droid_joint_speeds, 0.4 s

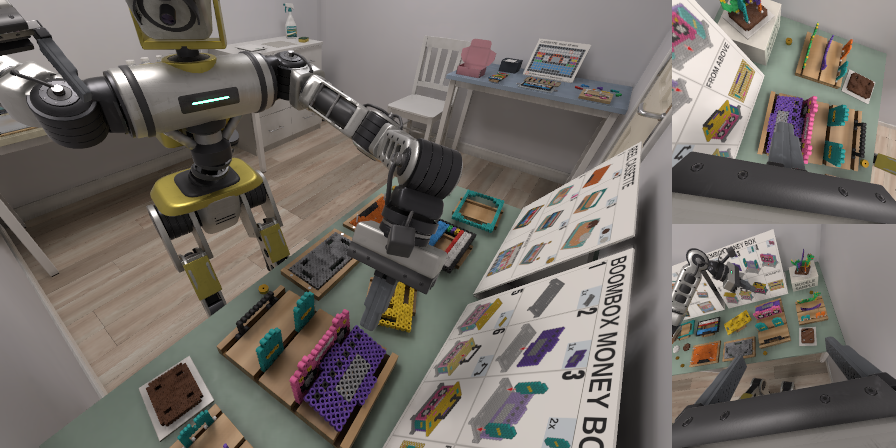R joints 59 144 -7 137 -27 61 9, 248 -255 1196, 64 23 -73, 26 -96 -8, 110. L joints 76 7 -54 55 -105 83 -34, 599 -13 963, 14 -48 -87, -96 -28 0, 0. Torso joints 368. Base. Camera 749 -209 1325, -59 50 -64, 63 77 3

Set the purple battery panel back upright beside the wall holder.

[0.00, 0.00, 0.00, 0.00, 0.00, 0.00, 0.00, 0.00, -0.18, 0.27, -0.05, 0.58, -0.15, -0.18, 0.02, 0.80, 0.000, 0.000, 0.000, 0.000]
